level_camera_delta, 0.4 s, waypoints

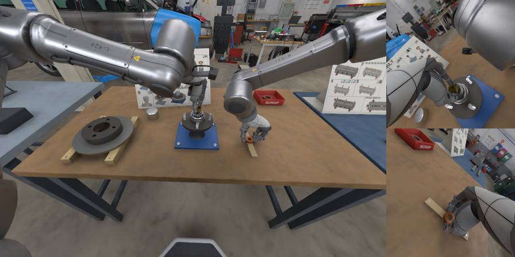R 236 393 371, 0 100 0, 99 0 14, 29, tips 15 27 134, 26 72 135, 7 72 136, -11 43 71. L 17 261 409, 0 100 0, -37 0 -93, 13, tips 15 -29 135, 17 -69 136, 7 -49 67, -11 -47 60. Base. Camera 413, 0 67 74, 100 0 0

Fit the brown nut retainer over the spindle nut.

R500500500500500500497t500504499i500499500m500499499r500501500 L500499500500500500506t500504500i499495500m500501510r500502508 B500500500
